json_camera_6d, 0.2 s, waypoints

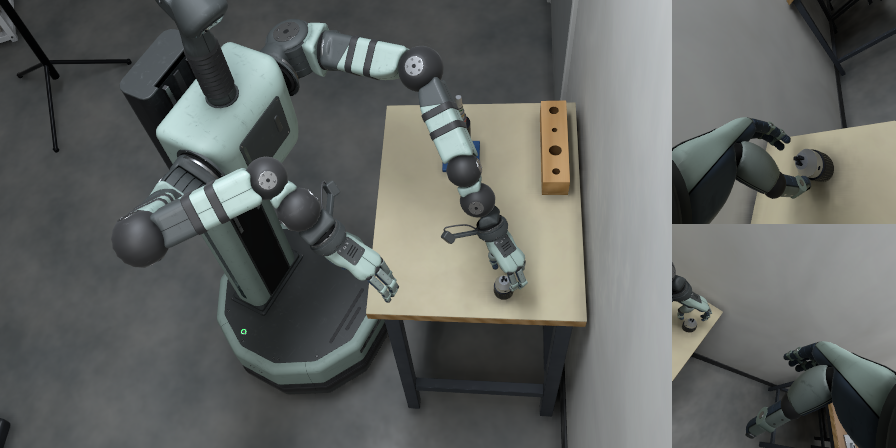R 57 92 1372, 16 51 85, 85 37 -38, 81, tips 13 -10 103, 18 89 104, 3 90 105, -11 90 102. L 361 110 1674, 18 50 85, -57 -65 50, 48, tips 12 -9 105, 20 -70 105, 5 -70 105, -8 -34 55. Base. Camera 1611, -16 -51 -84
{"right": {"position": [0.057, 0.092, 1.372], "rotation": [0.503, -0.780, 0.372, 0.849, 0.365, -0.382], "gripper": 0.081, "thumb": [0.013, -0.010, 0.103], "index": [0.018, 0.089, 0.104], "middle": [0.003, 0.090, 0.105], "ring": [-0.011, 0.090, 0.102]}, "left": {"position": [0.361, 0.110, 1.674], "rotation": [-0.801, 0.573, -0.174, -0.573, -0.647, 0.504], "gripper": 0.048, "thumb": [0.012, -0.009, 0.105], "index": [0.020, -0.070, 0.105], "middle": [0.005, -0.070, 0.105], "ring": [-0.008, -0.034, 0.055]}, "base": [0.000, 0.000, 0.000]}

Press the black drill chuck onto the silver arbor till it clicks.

{"right": {"position": [0.057, 0.092, 1.372], "rotation": [0.503, -0.779, 0.373, 0.849, 0.365, -0.383], "gripper": 0.081, "thumb": [0.013, -0.010, 0.103], "index": [0.018, 0.089, 0.104], "middle": [0.003, 0.090, 0.105], "ring": [-0.011, 0.090, 0.102]}, "left": {"position": [0.363, 0.120, 1.691], "rotation": [-0.801, 0.573, -0.174, -0.573, -0.647, 0.503], "gripper": 0.042, "thumb": [0.012, -0.015, 0.105], "index": [0.020, -0.067, 0.105], "middle": [0.005, -0.067, 0.105], "ring": [-0.008, -0.034, 0.055]}, "base": [0.000, 0.000, 0.000]}
